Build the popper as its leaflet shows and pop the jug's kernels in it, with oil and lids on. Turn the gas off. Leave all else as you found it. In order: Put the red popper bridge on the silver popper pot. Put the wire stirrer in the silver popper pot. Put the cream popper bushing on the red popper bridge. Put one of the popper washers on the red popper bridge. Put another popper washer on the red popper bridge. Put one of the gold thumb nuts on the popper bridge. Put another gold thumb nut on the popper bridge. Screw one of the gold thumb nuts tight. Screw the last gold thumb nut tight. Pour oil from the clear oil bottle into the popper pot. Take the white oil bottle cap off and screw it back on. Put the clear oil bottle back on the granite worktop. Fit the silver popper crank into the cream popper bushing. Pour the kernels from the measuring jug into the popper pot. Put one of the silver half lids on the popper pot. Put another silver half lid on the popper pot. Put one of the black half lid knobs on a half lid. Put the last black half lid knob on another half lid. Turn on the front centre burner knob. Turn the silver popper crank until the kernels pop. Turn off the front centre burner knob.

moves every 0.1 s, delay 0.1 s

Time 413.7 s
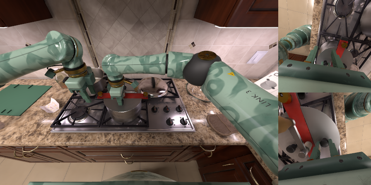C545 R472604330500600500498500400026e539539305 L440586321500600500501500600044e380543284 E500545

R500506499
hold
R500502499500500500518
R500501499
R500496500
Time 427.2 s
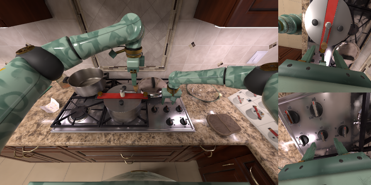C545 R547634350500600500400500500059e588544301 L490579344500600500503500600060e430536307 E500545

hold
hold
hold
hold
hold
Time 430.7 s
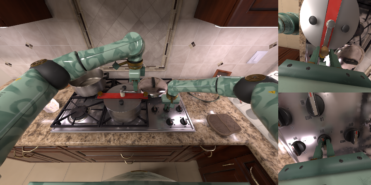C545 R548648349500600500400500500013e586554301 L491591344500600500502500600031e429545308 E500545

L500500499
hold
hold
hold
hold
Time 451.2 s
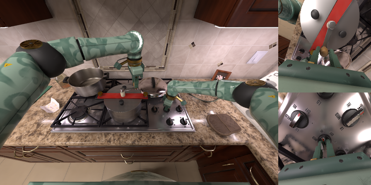C545 R548648349500600500449500414013e588558300 L489592354500600499450501587031e434532307 E500545

L475499527501447500500
L472499521501449500500
L469500514501451500500
L469500508500453500500
L470499503500455500500
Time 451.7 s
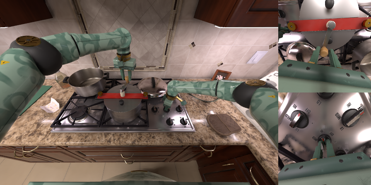C545 R548648349500600500449500414013e588558300 L474592364500600500401500511031e430530306 E500545

L471499498500457500500e478486495
L474500493500461500500
L477500491500464500500e477490494
L480499489499467500500e477495494
L484499488499470500500e481492493
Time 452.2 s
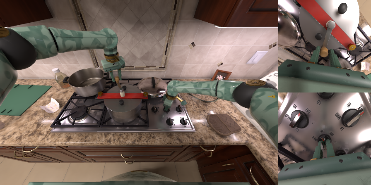C545 R548648349500600500449500414013e588558300 L460591361500600500418500443031e418524303 E500545

L488500488500474500500
L490500489500478500500e486495495
L492500490499482500500e487500496
L495499492499486500500e491500497
L497499494500491501500
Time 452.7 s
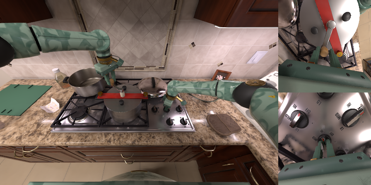C545 R548648349500600500449500414013e588558300 L455592355500600500446500416031e410522300 E500545

L499499496500495501500
hold
L500500499
L500500499500500500500
hold
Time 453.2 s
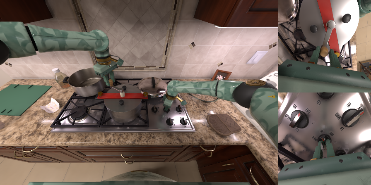C545 R548648349500600500449500414013e588558300 L454591354500600500450500414031e409521300 E500545

hold
L501500500
hold
hold
hold
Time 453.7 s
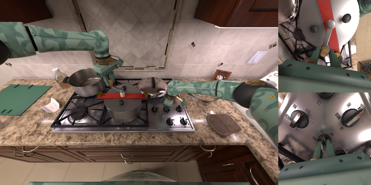C545 R548648349500600500449500414013e588558300 L454592354500600500450500414031e409521300 E500545

hold
hold
hold
hold
hold
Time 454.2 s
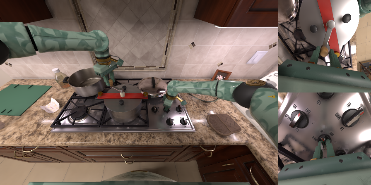C545 R548648349500600500449500414013e588558300 L454592354500600500450500414031e410521300 E500545

hold
hold
hold
hold
hold
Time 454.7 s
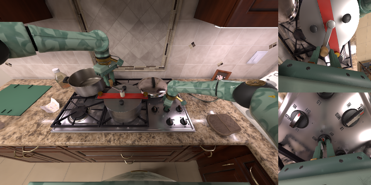C545 R548648349500600500449500414013e588558300 L454592354500600500450500414031e410521300 E500545

hold
hold
hold
hold
hold
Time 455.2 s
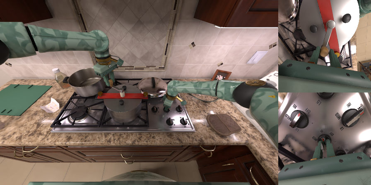C545 R548648349500600500449500414013e588558300 L454592354500600500450500414031e410521300 E500545

hold
hold
hold
hold
hold
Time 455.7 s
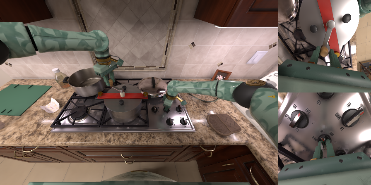C545 R548648349500600500449500414013e588558300 L454592354500600500450500414031e410521300 E500545

hold
hold
hold
L501499501500502500500
L502499502500504500500
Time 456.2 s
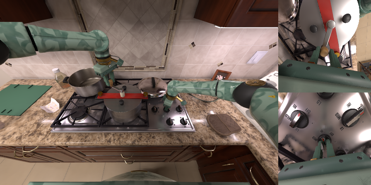C545 R548648349500600500449500414013e588558300 L454591355500600500449500414031e410521300 E500545

L504500504500507500500
L506500506500511500500
L508499508500517500500
L510499510500520500500
L513499512500524500500
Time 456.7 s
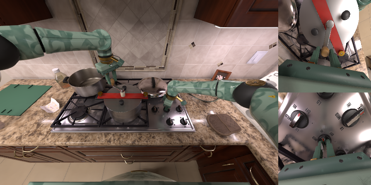C545 R548648349500600500449500414013e588558300 L457591358500600500430500429031e414524302 E500545

L516500512500528500500
L520500511501532500500
L523500509501534500500
L526500507501537500500
L528500504500541500500
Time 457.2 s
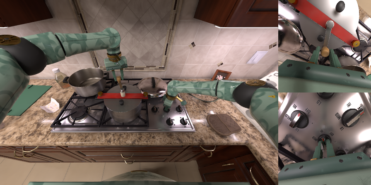C545 R548648349500600500449500414013e588558300 L468592364500600500402500481031e425531306 E500545

L530499499500544500500
L532500494501546500500
L532500488501548500500e514504501
L531500482500551500500e510502500
L526499476500552500500
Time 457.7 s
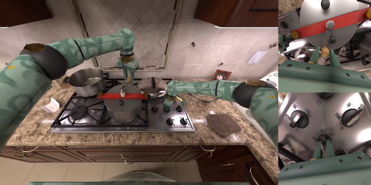C545 R548648349500600500449500414013e588558300 L484592359500600500423500563031e434535307 E500545

L522500471500553500500
L516500466500554500500
L510500463500555500500
L502500463500555500500
L495500463499555500500
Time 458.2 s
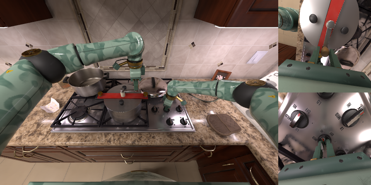C545 R548648349500600500449500414013e588558300 L491591342500600501513499599031e427539307 E500545

L487500465499554501500
L481500468499553501500
L475501473499553500500
L471501479499551500500
L469500486499549501500
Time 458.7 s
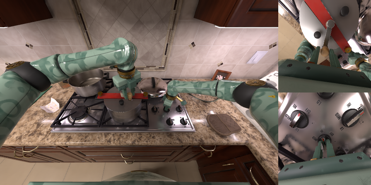C545 R548648349500600500449500414013e588558300 L480591327501600501590499544031e412547304 E500545

L469500492499547501500e476518490
L470500497499545501500e478520489
L471501502500543501500
L474500506500540501500
L477500509500536500500
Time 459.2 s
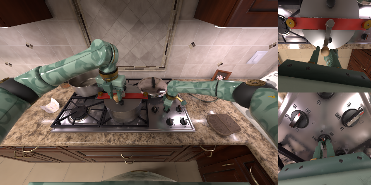C545 R548648349500600500449500414013e588558300 L465591326500600501594500465031e401557299 E500545

L480500511500533500500e490505494
L483500512500530501500e492499496
L487500511500526501500e496498498
L491499511500522500500e497501498
L493499509500518500500e500500500
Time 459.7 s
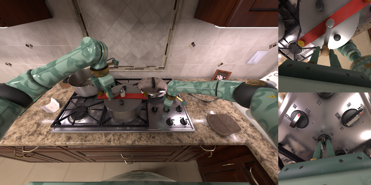C545 R548648349500600500449500414013e588558300 L456591332500600500563500422031e397558296 E500545

L495500508500514500500e499498500
L497500505500509500500
L499500503500505500500
L500499500501501500500
L502499498501497500500
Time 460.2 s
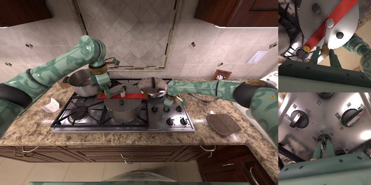C545 R548648349500600500449500414013e588558300 L454591334500600500550500414031e397558296 E500545

L504500495500492500500
L506500493500488500500
L507499491500484501500
L509499490500480500500
L513500489500476500500
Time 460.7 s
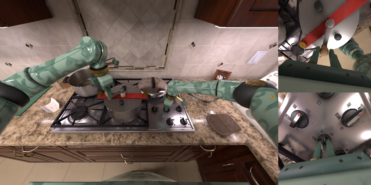C545 R548648349500600500449500414013e588558300 L457591330500600500570500429031e396555297 E500545

L516500488499472500500
L519500488499468500500
L522499489500466500500
L526499492500462500500
L529499496500459500500
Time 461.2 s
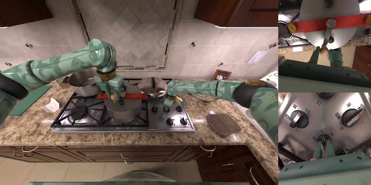C545 R548648349500600500449500414013e588558300 L468591325500600500598500481031e401547300 E500545

L531500501500456500500e525486511
L532500505500454500500e528489511
L532499511500451500500e529490510
L530499517500450500500
L527499524501448500500
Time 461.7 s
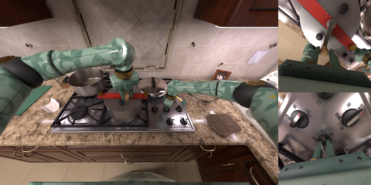C545 R548648349500600500449500414013e588558300 L484591329499600499578501563031e417540306 E500545

L522499528501447500500
L516499533501446499500
L510499536501445499500
L502499538501445500500
L495499538501445500500
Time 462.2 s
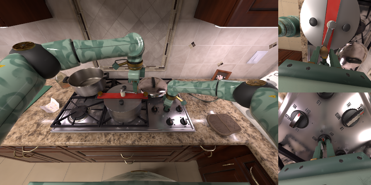C545 R548648349500600500449500414013e588558300 L491591346499600499488501599031e431533307 E500545

L487500535501445500500
L481500531501446500500
L475499526501447500500
L471499521501449500500
L469499515501451500500
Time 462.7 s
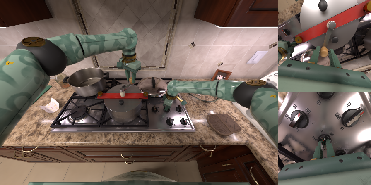C545 R548648349500600500449500414013e588558300 L481591362500600500411500545031e434531307 E500545

L469499509500453500500
L470500503500455500500e480489496
L471500498500457500500e478486495
L474499493500460500500e474490494
L477499490500464500500e474493494
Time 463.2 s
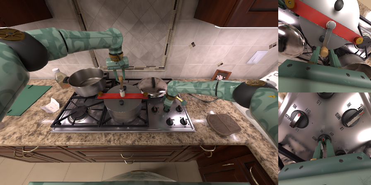C545 R548648349500600500449500414013e588558300 L465591363500600500406500465031e423526305 E500545

L480500489500467500500
L483500488499470500500
L487500488499474500500
L490499489500478500500e485497495
L493499490500482500500e486499495
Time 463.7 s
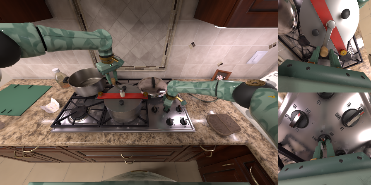C545 R548648349500600500449500414013e588558300 L456592357500600500437500423031e412522301 E500545

L495500492499486500500
L497499494499491500500
L499499496500495500500
hold
hold
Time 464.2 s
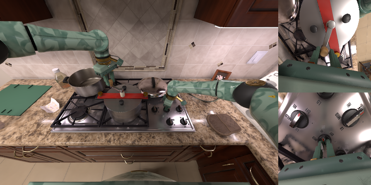C545 R548648349500600500449500414013e588558300 L454591354500600500450501414031e409520300 E500545

hold
hold
hold
hold
hold
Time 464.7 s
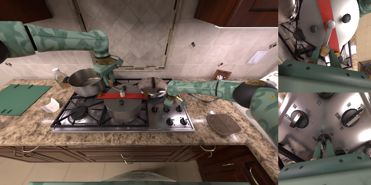C545 R548648349500600500449500414013e588558300 L454591354500600500449500414031e409520300 E500545

hold
hold
hold
hold
L501500501500501500500
